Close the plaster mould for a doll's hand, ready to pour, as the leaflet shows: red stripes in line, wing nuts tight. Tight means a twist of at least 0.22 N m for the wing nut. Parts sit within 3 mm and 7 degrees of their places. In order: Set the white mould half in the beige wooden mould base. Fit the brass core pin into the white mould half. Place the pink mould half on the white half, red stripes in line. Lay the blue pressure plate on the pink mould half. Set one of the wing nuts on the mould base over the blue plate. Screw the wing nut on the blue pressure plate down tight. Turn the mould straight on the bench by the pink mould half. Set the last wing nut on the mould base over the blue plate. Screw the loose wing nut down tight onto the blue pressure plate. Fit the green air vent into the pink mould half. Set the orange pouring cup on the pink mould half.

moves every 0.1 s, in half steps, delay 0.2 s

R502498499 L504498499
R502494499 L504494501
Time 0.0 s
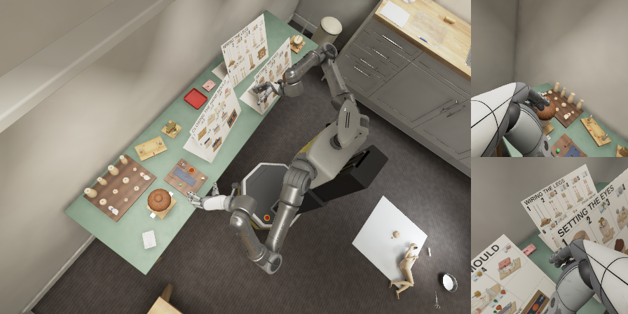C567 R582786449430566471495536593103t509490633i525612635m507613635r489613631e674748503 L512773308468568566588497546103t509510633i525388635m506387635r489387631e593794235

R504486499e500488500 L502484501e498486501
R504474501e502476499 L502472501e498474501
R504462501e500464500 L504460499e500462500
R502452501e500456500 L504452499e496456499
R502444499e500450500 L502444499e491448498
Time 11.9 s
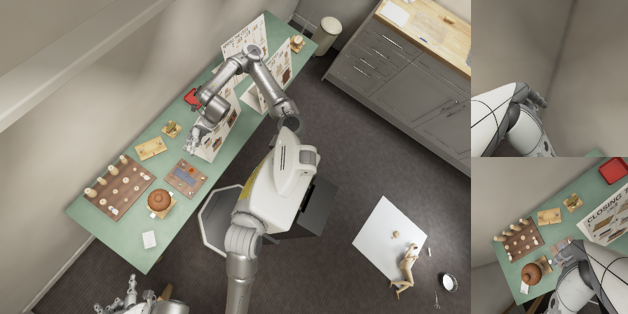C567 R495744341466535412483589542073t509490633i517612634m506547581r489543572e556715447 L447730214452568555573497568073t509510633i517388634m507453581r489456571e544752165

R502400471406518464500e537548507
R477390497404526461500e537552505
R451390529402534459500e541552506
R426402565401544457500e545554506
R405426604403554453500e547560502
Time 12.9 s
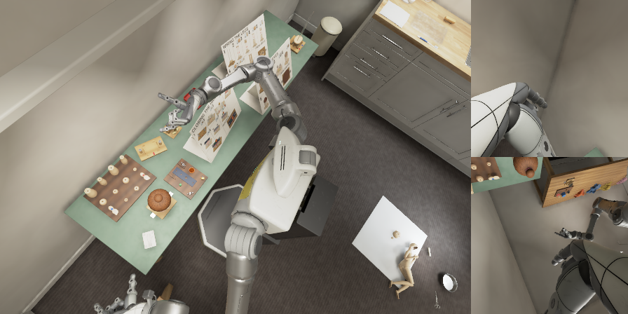C567 R466706366408466481509528405074t509490633i517612634m506547581r489543572e575734450 L447730214452568555573497568073t509510633i517388634m507453581r489456571e543752165

R456560649406552430500e517536492
R477576626406546430500e513532492
R496588605410544432500e511532490
R513598581416538431500e511530490
R528602555422530434500e511528490
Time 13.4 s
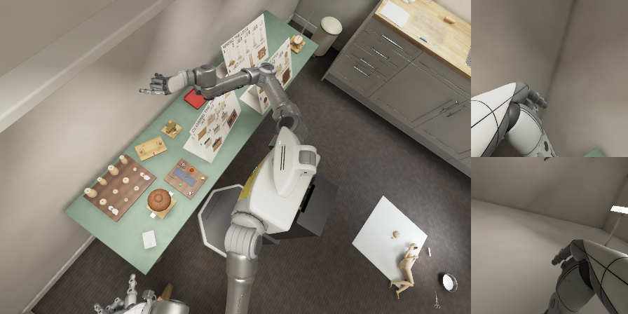C567 R452724406410535526460459418074t509490633i517612634m506547581r489543572e581742449 L447730214452568555573497568073t509510633i517388634m507453581r489456571e543752165

R541600533429524435500e511526492
R550592513435518436500e509522493
R558580496439512440500e509518493 L502498500
R562568483444508443500e511516494
R565554475450504446500e507514495
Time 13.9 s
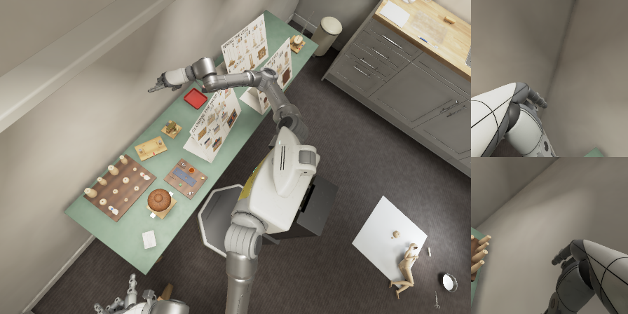C567 R462752415452588500419456461074t509490633i517612634m506547581r489543572e585748447 L447730215452568555573497568073t509510633i517388634m507453581r489456571e543752165

R564538469455500452500e505510495
R564526467460498457500e505510495
R560518468464496460500e506508497
R554510470469494466500e504508497
R549504475474492471500e502506498
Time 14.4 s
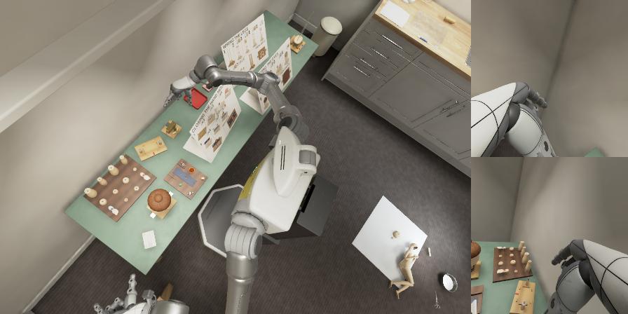C567 R480764406492592462404482477074t509490633i517612634m506547581r489543572e589753446 L447730214452568555573497568073t509510633i517388634m507453581r489456571e543752165

R542500480481492476500e502504498
R532498484485494482500e500502498
R523496489488496489500e500502498
R515498494493498493500e500502500
hold
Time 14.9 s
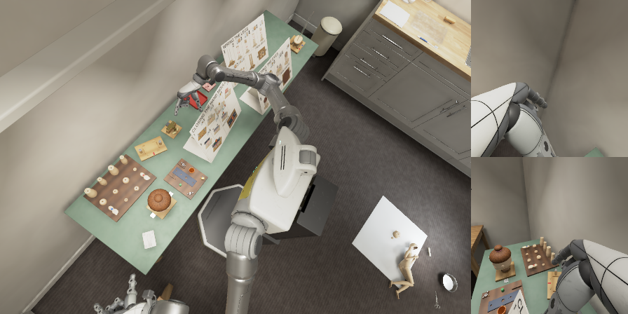C567 R491765400514582445404499473074t509490633i517612634m506547581r489543572e590754445 L447730214452568555573497568073t509510633i517388634m507453581r489456571e543752165

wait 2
R502498500
hold
R504496499
hold
R504498499
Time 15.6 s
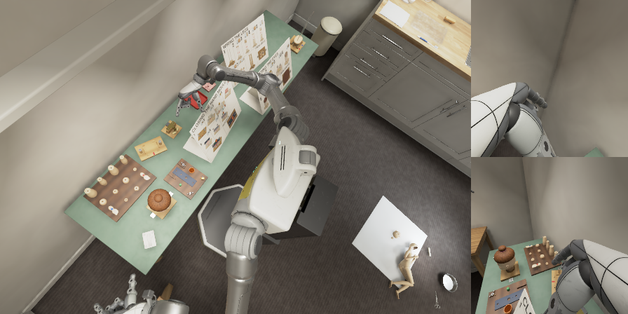C567 R492765399516581444404500473074t509490633i517612634m506547581r489543572e591755445 L447730214452568555573497568073t509510633i517388634m507453581r489456571e543752165

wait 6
L504498501502500500500
L505500509506502499500
L509502521514504500500e505506503
L515502536524506499500e511508505
L521502548534508497500e515514506
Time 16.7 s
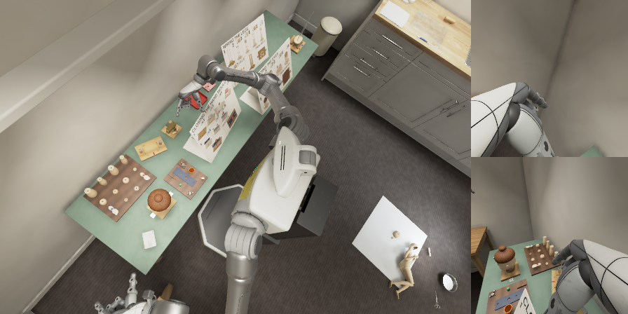C567 R493764399516581444404500473074t509490633i517612634m506547581r489543572e591755445 L447730216453566558574494567073t509510633i517388634m507453581r489456571e543752165

L526498559546510496500e519520509
L534494568558512494500e524526513
L541484575569512491500e526530517
L547474574579512485500e531534520
L552460572592512477500e535536523
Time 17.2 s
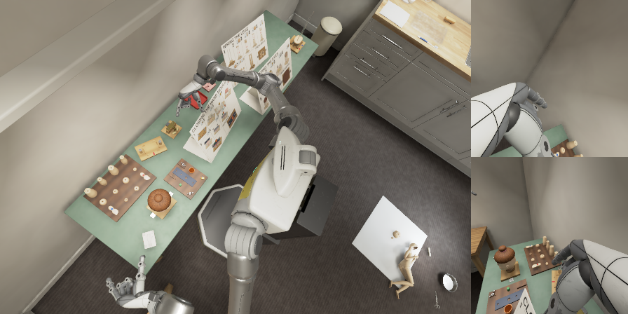C567 R493765399516581444404500473074t509490633i517612634m506547581r489543572e591755445 L453729232460541582578468554073t509510633i517388634m507453581r489456571e548756167

L555446561603512472500e538540527
L553434547612512464500e541542531
L544424528614514462500e537540531
L532422512610520463500e528532528
L508428501599524472500e510520515
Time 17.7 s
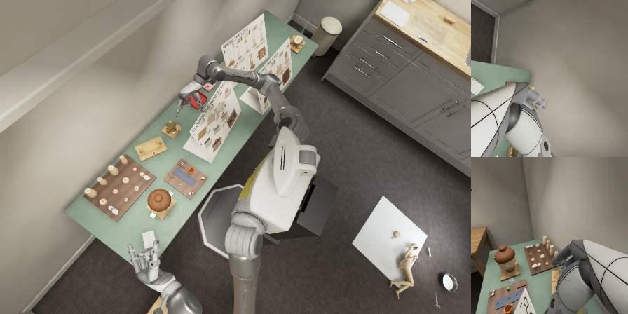C567 R493764399516581444404500473074t509490633i517612634m506547581r489543572e591755445 L466713248469469590566425497074t509510633i517388634m507453581r489456571e557765172

L475444497579520485500e484502498
L437472497557510492500e461484481
L403514497541496488500e448472477
L377566501523484477500e446464473
L365620504507474463500e448458473
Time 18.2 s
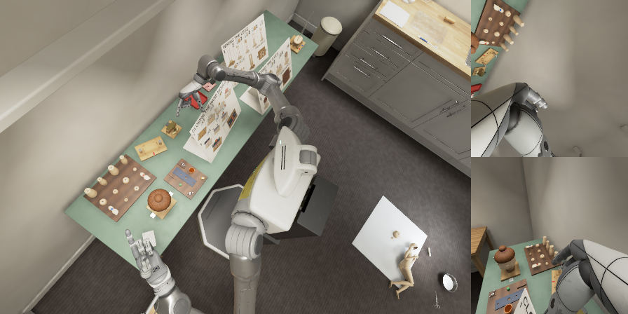C567 R493765399516581444404500473074t509490633i517612634m506547581r489543572e591755445 L460698247470421554548439437074t509510633i517388634m507453581r489456571e557766173

L367662498495470448500e448456475
L374682479493466434500e451466480
L385680455498466426500e452480490
L399672441505466421500e453490498
L424674446507470416500e454496502
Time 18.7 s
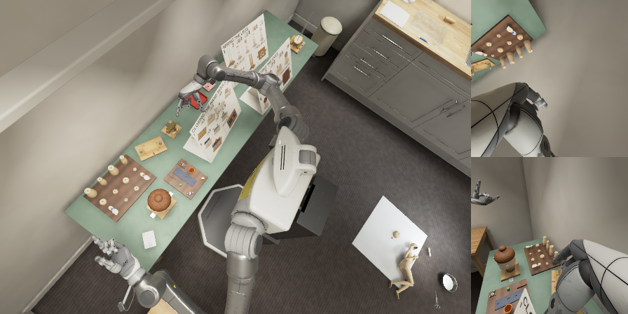C567 R493765399516581444404500473074t509490633i517612634m506547581r489543572e591755445 L424734244431439538535425444074t509510633i517388634m507453581r489456571e543758168

L452674456508476414500e452500505
L480674474506484414500e452502506
L507664491505490417500e453502508
L531650506505496417500e451500511
L549628520505504421500e449500511
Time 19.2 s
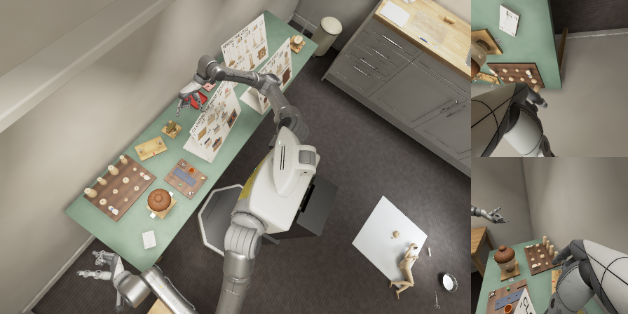C567 R493764399516581444404500473074t509490633i517612634m506547581r489543572e591755445 L408781232402499519489420441074t509510633i517388634m507453581r489456571e533759169

L560604528506510423500e445498512
L567578535504514425500e441498514
L570550539504518429500e442498516
L572526539505520435500e444498518
L569506535506524443500e446496517
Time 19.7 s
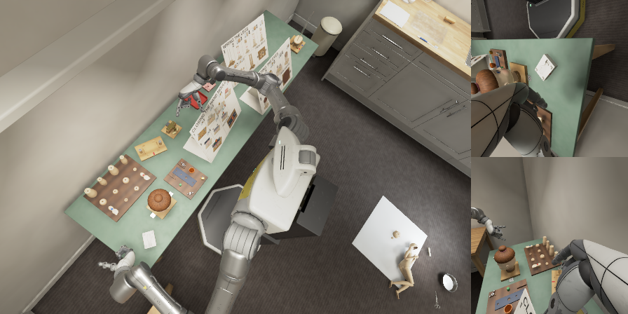C567 R493764399516581444404500473074t509490633i517612634m506547581r489543572e591755445 L423813239424559526439448440074t509510633i517388634m507453581r489456571e522760172

L565492532505526449500e450496517
L560484528506524455500e454498516
L552478523505522463500e460498516
L543476516506522469500e466496515
L534476512505520475500e471496512
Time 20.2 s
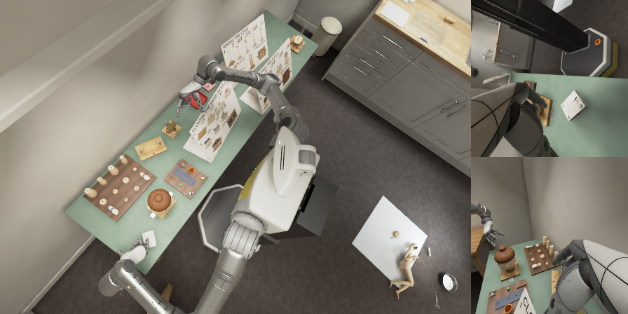C567 R493765399516581444404500473074t509490633i517612634m506547581r489543572e591755445 L442814248465584542412486454074t509510633i517388634m507453581r489456571e511759175

L525480509504514481500e477500511
L519486505502510488500
L510490503503506494500
hold
hold
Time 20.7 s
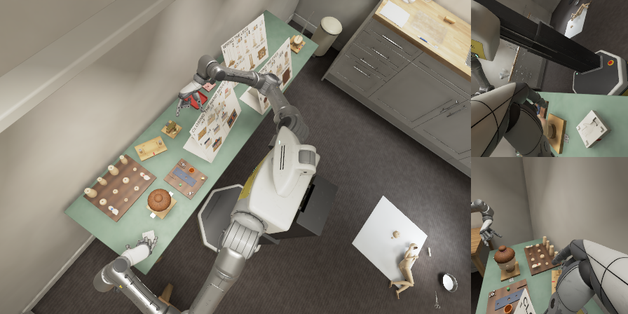C567 R493765399516581444404500473074t509490633i517612634m506547581r489543572e591755445 L450810251485586548406502466074t509510633i517388634m507453581r489456571e506759178

hold
hold
hold
L504498499
hold
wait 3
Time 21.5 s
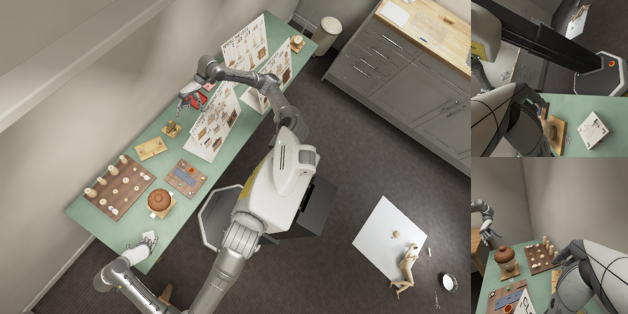C567 R493765399516581444404500473074t509490633i517612634m506547581r489543572e591755445 L450810251486586549406504467074t509510633i517388634m507453581r489456571e506759178

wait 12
R502498500e504476512
Re512436529
Re517406538
Re513398535
Re510398529
Re503402522
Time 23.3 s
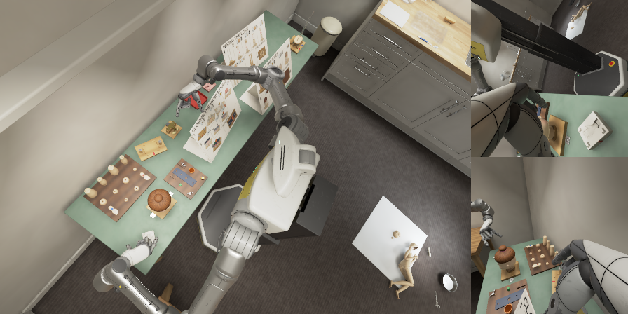C567 R493765399517581444404501472074t509490633i517612634m506547581r489543572e593743450 L450810251486586549406504467074t509510633i517388634m507453581r489456571e506759178

Re500406516
Re495412511
Re489418506
Re484422502
Re484428500 Le496502503
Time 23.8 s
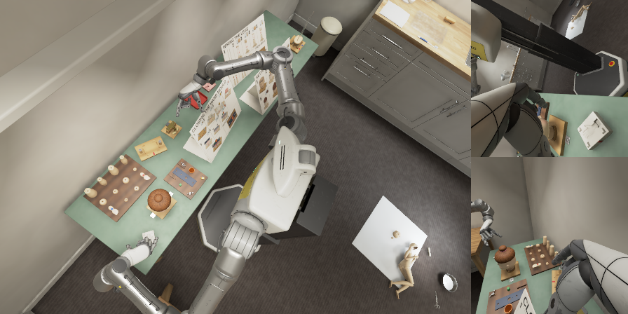C567 R493765399516581444404500473074t509490633i517612634m506547581r489543572e594719455 L450810251486586549406504467074t509510633i517388634m507453581r489456571e506759178

Re479436497
hold
Re494486499 L502496500
hold
hold
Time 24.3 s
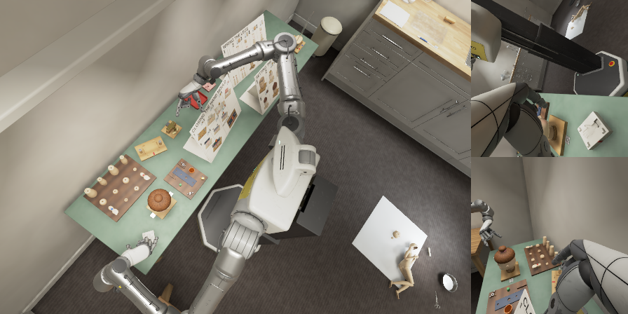C567 R492764399516581444404500473074t509490633i517612634m506547581r489543572e591702455 L450810251486586549406504467074t509510633i517388634m507453581r489456571e506759178

hold
hold
hold
R491516507500504500500 L504514501496500499500t501495501i500507501
R476536515500510500500 L508532503494500499500t501492501i499511501
R459558526498516500500e466526499 L511556507490500497500t502490501i500512501
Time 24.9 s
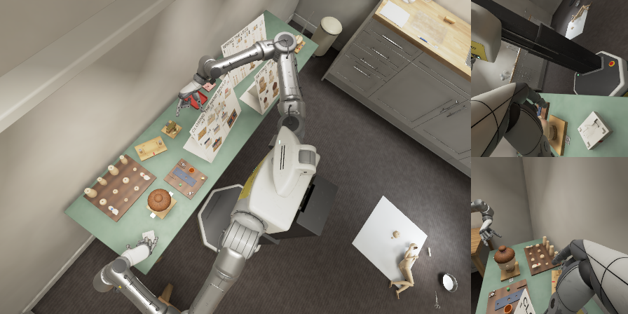C567 R493764399516581444404500473074t509490633i517612634m506547581r489543572e591702455 L450810251486586549406504467074t509510633i517388634m507453581r489456571e506759178

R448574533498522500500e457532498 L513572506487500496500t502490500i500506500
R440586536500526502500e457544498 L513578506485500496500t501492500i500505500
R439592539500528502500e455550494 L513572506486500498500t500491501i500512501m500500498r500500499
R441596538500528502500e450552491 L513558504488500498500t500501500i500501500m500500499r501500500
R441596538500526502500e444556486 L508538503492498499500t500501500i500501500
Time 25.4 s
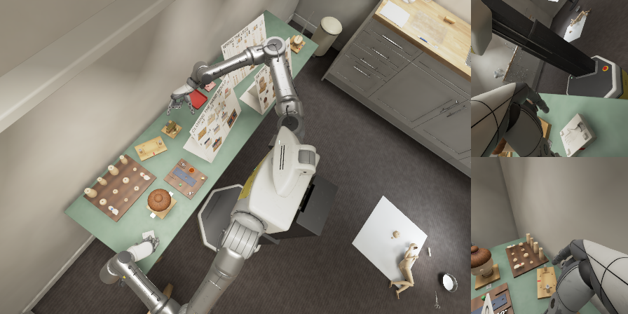C567 R479782406506580441401500490074t509490633i517612634m506547581r489543572e583709455 L453827252490591540406504467051t511495634i516403635m507453581r489456571e505764182

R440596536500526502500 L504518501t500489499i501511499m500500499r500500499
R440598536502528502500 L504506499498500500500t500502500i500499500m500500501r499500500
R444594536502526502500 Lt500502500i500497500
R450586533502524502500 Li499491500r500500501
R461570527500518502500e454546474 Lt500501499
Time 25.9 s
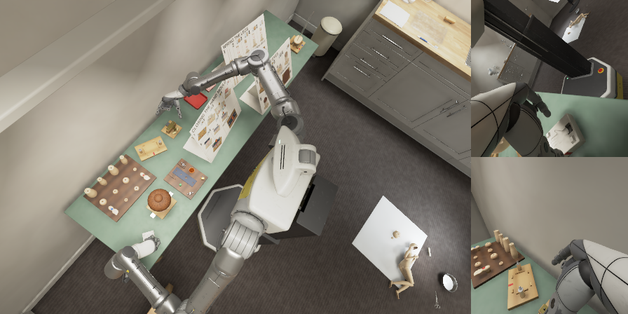C567 R462807416493579440401500512074t509490633i517612634m506547581r489543572e570724451 L454834253491593535406503466043t512491635i517410636m507453580r489456571e504768185

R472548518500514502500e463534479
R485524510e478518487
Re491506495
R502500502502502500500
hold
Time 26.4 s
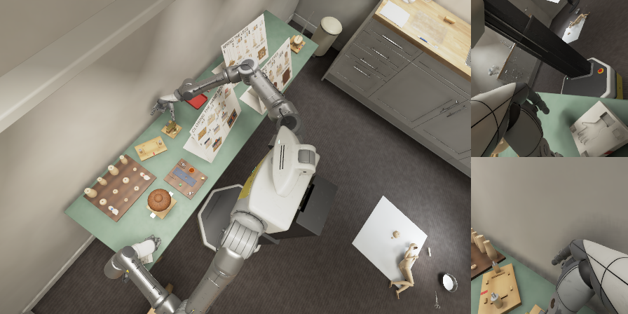C567 R454821421486579440403500524074t509490633i517612634m506547581r489543572e561735445 L454834253491593535406503466049t511494634i516404636m507453580r489456571e504768185

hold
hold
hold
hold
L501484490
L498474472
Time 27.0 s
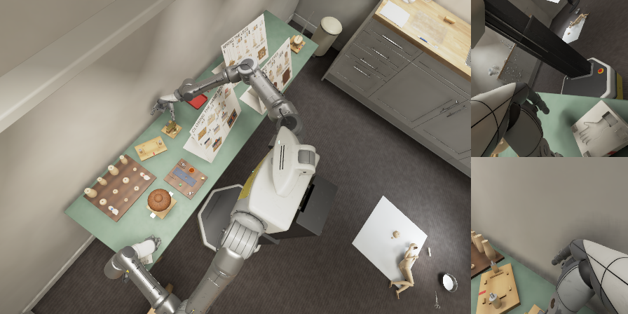C567 R454821421485579441403500524074t509490633i517612634m506547581r489543572e560734445 L454834253491593535406503466049t511494634i516404636m507453580r489456571e504768184

L494484438500502502500
L492504414502504502500
L493514418
L494514440500502500500
L498508470
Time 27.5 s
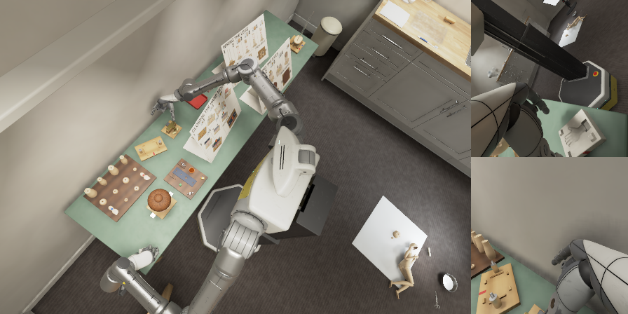C567 R454821421485579441403500524074t509490633i517612634m506547581r489543572e560734445 L453833239490593536405503468049t511494634i516404636m507453580r489456571e506763180

hold
hold
hold
L502498500
hold
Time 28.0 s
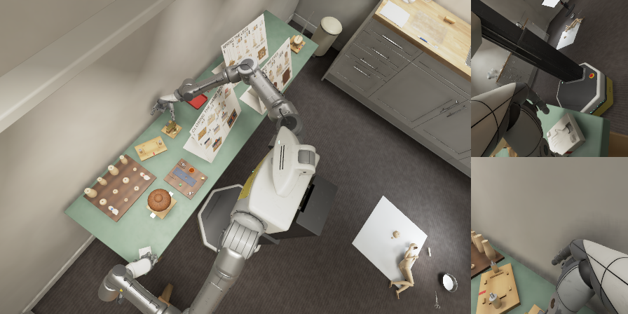C567 R454821421485579441403500524074t509490633i517612634m506547581r489543572e560734445 L452834234491593536405503469049t511494634i516404636m507453580r489456571e507762179

hold
L499518510
L498536516500502500500
L498542514
L499534508
L503520504
hold
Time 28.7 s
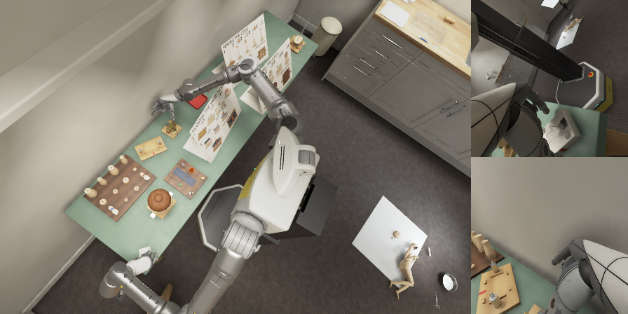C567 R454821421485580441403500524074t509490633i517612634m506547581r489543572e560734445 L451840236491593536405503469049t511494634i516404636m507453580r489456571e505766182

hold
L502498500
hold
Lt500496500i500502500
Lt501493500i500506500
Lt501490501i500509500
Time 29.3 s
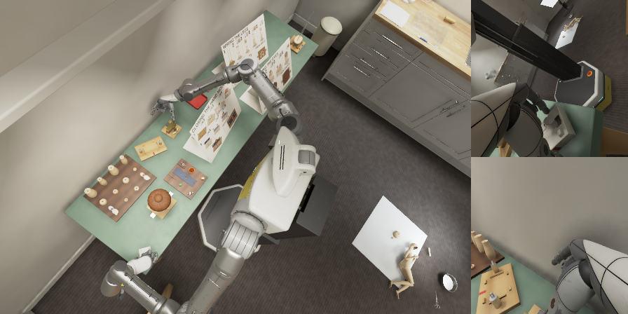C567 R454821421485580441403500524074t509490633i517612634m506547581r489543572e560734445 L451843236491593536405503469049t511494634i516404636m507453580r489456571e505767183

Lt502489501i500510500
Lt501490500i500511500
Lt500496499i501504499m500500499r500500499
Lt500487498i501513498m500500497r500500497
Lt501476495i503524495m500500496
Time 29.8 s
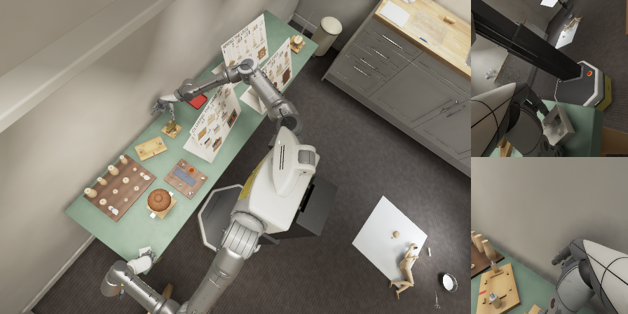C567 R454821421485580441403500524074t509490633i517612634m506547581r489543572e560734445 L451843236491593536405503469033t513483635i516415636m507453580r489456571e505767183

Lt501474495i502525495r500500497
Lt502470493i503529493m500500497r500500497
Lt502471493m500500497r500500497
Lt502471493m500500497r500500497
Lt502471493m500500497r500499497
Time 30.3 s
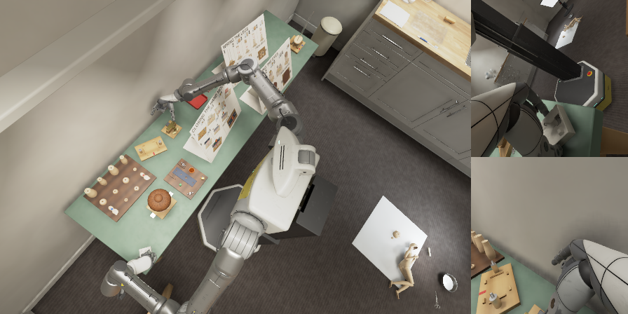C567 R454821421485580441403500524074t509490633i517612634m506547581r489543572e560734445 L451843236491593536405503469031t513482634i516416635m507453575r489456567e505767183

Lt502471493m500500497r500499497
Lt502471493m500500497r500499497
Lt502471493m500500497
Lt502471493m500499497r500499498
Lt502471493
Lt502471493r500498499
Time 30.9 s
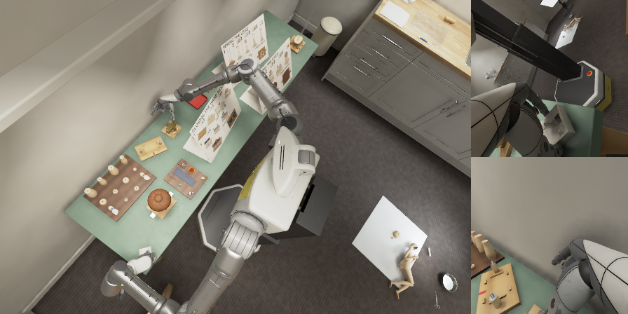C567 R454821421485580441403500524074t509490633i517612634m506547581r489543572e560734445 L451843236491593536405503469031t513482634i516416635m507453570r489455562e505767183

Lt502471493
Lt502471493
Lt502471493
Lt502471493
Lt502471493
Lt502471493
Lt502471493
Lt502471493
Lt502471493
Lt502471493
Lt502471493
Lt502471493
Lt502471493
Lt502471493
L502494502t502471493
L502476502500498500500t502471493
L499454508500494500500t501471493
L492434531500480500500t501471493
L486422558500464500500t501471493
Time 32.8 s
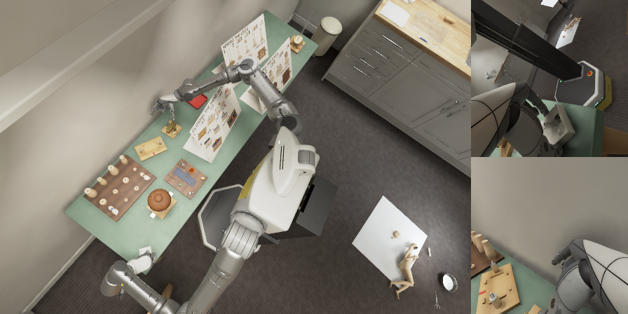C567 R454821421485580441403500524074t509490633i517612634m506547581r489543572e560734445 L451842236491593536405503469031t513482634i516416635m507452568r489453560e505766183

L480416575500452500500t501471493
L479414584500446500500t501471493
L478414588502444500500t501471493
L476414588502444502500t501471493
L476416588502444502500t501471493
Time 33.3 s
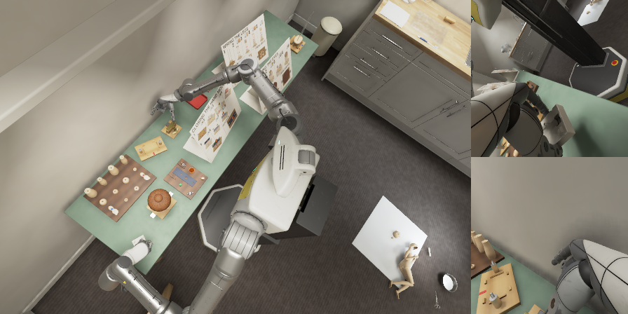C567 R454821421485579441403500524074t509490633i517612634m506547581r489543572e560734445 L446823250480593530420502440031t513482634i516416635m507452568r489453560e507763180

L476418590502442502500t501471493
L476420590504442501500t501471493e476526534
L474420590504444501500t501471493e466534547
L474420590502444502500t501471493e454538561
L474422592500444502500t501471493e442540577
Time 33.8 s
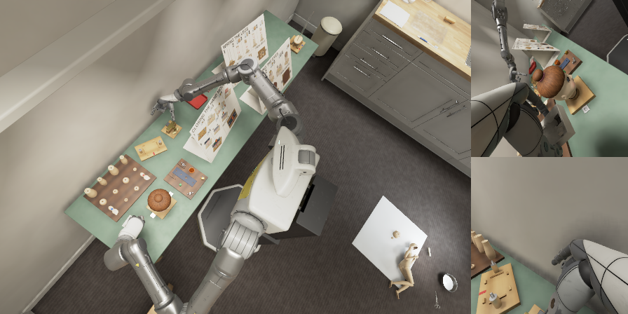C567 R454821421485580441403500524074t509490633i517612634m506547581r489543572e560734445 L439802272468593516459502409031t513482634i516416635m507452568r489453560e504766183

L474424592500444502500t501471493e432538594
L474424592503442504500t501471493e426534609
L474424592503442504500t501471493e420524622
L474426590500444502500t501471493e415510635
L473428586500448502500t501471493e418496638
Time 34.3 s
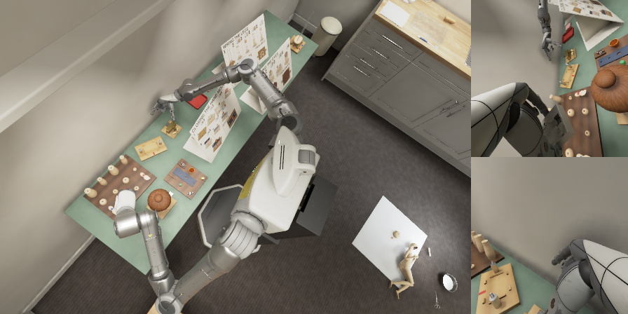C567 R454821421485580441403500524074t509490633i517612634m506547581r489543572e560734445 L431783295464593499509502400031t513482634i516416635m507452568r489453560e488775203

L476434578500452502500t501471493
L482450561498462502500t501471493
L488464542498472502500t501471493
L495480521t501471493
L501490506500496502500t501471493
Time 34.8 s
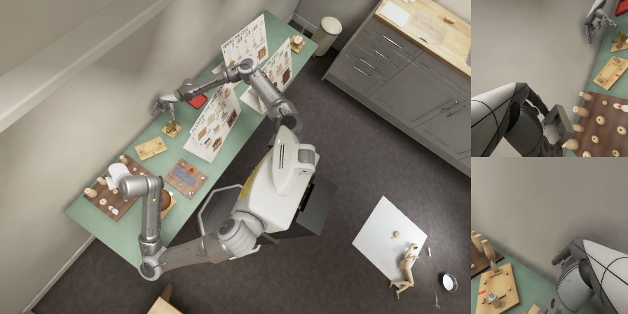C567 R454821421485579441403500524074t509490633i517612634m506547581r489543572e560734445 L424767314468593484550502413031t513482634i516416635m507452568r489453560e470774234

Lt501471493
Lt501471493
Lt501471493
Lt501471493
Lt501471493
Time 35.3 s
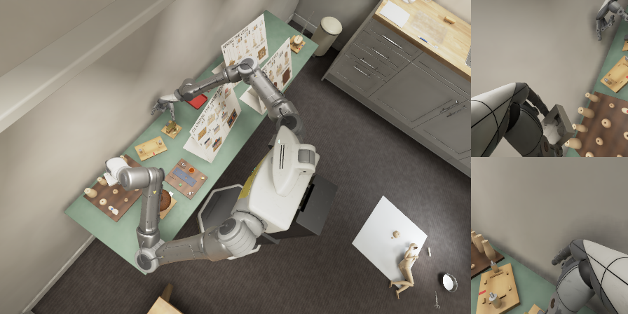C567 R454821421485579441403500524074t509490633i517612634m506547581r489543572e561734446 L423764317468593482555503417031t513482634i516416635m507452568r489453560e467772239

Lt501471493
Lt501471493
Lt501471493
Lt501471493
Lt501471493
Lt501471493
Lt501471493
Lt501471493
Lt501471493
Lt501471493
Lt501471493
Lt501471493
Lt501471493e488480484
Lt501471493e469442452
Lt501471493e456412431
Lt501471493e458398431
Lt501471493e464394440
